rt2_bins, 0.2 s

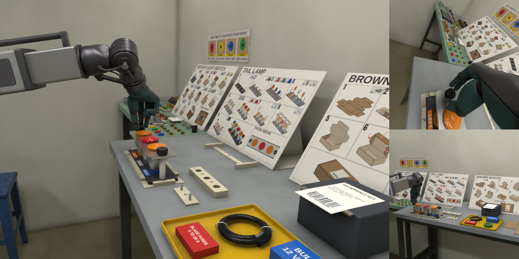R 642 142 90, 1 0 -100, 35 94 0, 28, tips 15 26 122, 23 69 123, 6 69 123, -9 31 79, -18 32 70. Base. Camera 727 -732 282, 9 97 -23, 100 -9 3

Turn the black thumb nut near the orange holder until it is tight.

0 128 128 128 128 128 128 209 128 133 128 128 122 127 128 124 128 128 128 128 128 128 128 128 128 128
